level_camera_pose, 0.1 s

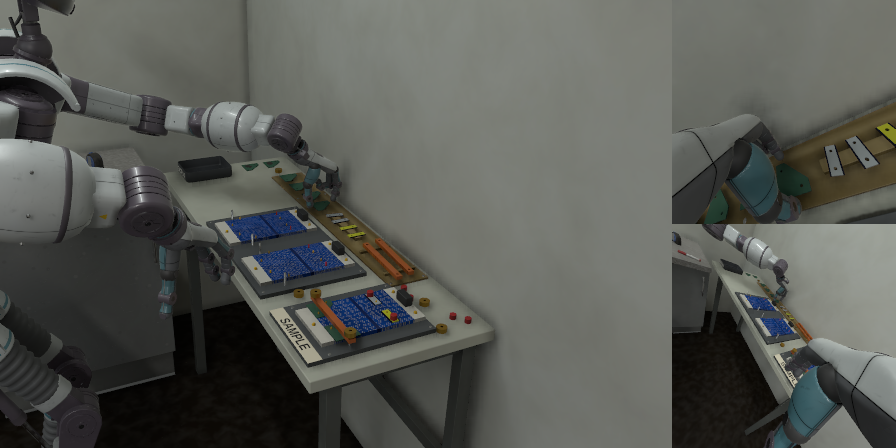R -242 630 1054, 0 100 0, 49 0 87, 119, tips 21 -14 152, 30 130 154, 6 130 155. L -25 799 1892, 0 100 0, -81 0 -59, 42, tips 22 -15 153, 22 -101 154, 8 -54 93. Base. Camera 824, 1 42 91, 100 -2 0
R440657514500600500549500587119t500500500i500500500m500500500 L494700723500600500419500441042t500500500i500500500m500500500 B500500500

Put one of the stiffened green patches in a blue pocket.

L494702723500600500419500441042
